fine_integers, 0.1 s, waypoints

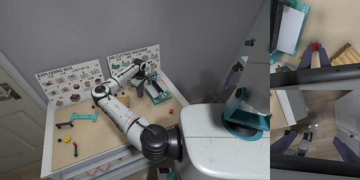R 380 -221 256, 0 0 -100, 2 -100 0, 128. L 519 297 45, 0 0 -100, -83 56 0, 21. Base. Camera -136 272 784, 68 6 -73, 3 -100 -6
37970,-22065,25613,-31385,-308,53,12800,51904,29733,4548,-14712,27744,-13,2087,0,0,0

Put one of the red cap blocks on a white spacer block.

37881,-22012,25559,-31257,-304,109,12800,51856,29716,4522,-17474,26053,33,0,0,-2,-4
